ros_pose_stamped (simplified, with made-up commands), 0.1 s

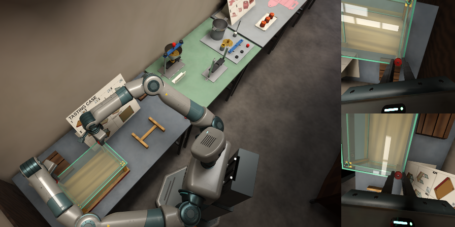R 642 30 181, 0 0 -100, 95 -32 0, 26. L 754 309 183, 0 0 -100, 7 100 0, 25. Base. Camera 175 399 1437, 11 -47 -87, -94 -33 6
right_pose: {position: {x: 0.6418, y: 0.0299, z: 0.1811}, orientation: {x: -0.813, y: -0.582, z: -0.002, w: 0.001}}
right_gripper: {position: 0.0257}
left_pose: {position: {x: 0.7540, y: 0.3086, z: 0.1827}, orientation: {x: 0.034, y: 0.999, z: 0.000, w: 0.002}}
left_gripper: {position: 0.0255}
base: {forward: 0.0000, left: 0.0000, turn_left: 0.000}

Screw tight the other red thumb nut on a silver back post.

right_pose: {position: {x: 0.6419, y: 0.0305, z: 0.1812}, orientation: {x: -0.751, y: -0.661, z: 0.003, w: -0.001}}
right_gripper: {position: 0.0407}
left_pose: {position: {x: 0.7542, y: 0.3091, z: 0.1824}, orientation: {x: -0.062, y: 0.998, z: 0.000, w: 0.001}}
left_gripper: {position: 0.0355}
